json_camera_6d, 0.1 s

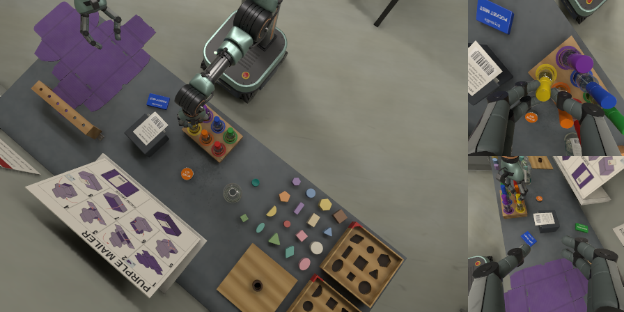R -400 -367 1045, 21 76 61, -80 49 -34, 48, tips 0 -33 145, 12 33 146, -12 32 146. L -148 -125 1209, -8 18 98, 99 -9 10, 9, tips 0 13 143, 12 -17 145, -12 -11 145. Base. Camera 1303, 0 -17 -99
{"right": {"position": [-0.400, -0.367, 1.045], "rotation": [0.561, 0.414, -0.717, -0.800, 0.494, -0.341], "gripper": 0.048, "thumb": [0.000, -0.033, 0.145], "index": [0.012, 0.033, 0.146], "middle": [-0.012, 0.032, 0.146]}, "left": {"position": [-0.148, -0.125, 1.209], "rotation": [-0.109, -0.980, 0.168, 0.991, -0.094, 0.097], "gripper": 0.009, "thumb": [0.000, 0.013, 0.143], "index": [0.012, -0.017, 0.145], "middle": [-0.012, -0.011, 0.145]}, "base": [0.000, 0.000, 0.000]}

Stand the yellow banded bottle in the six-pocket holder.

{"right": {"position": [-0.400, -0.366, 1.045], "rotation": [0.561, 0.414, -0.717, -0.800, 0.494, -0.341], "gripper": 0.049, "thumb": [0.000, -0.033, 0.145], "index": [0.012, 0.033, 0.146], "middle": [-0.012, 0.032, 0.146]}, "left": {"position": [-0.148, -0.124, 1.209], "rotation": [-0.109, -0.980, 0.168, 0.991, -0.094, 0.097], "gripper": 0.000, "thumb": [0.000, -0.007, 0.133], "index": [0.012, 0.007, 0.133], "middle": [-0.012, 0.003, 0.139]}, "base": [0.000, 0.000, 0.000]}
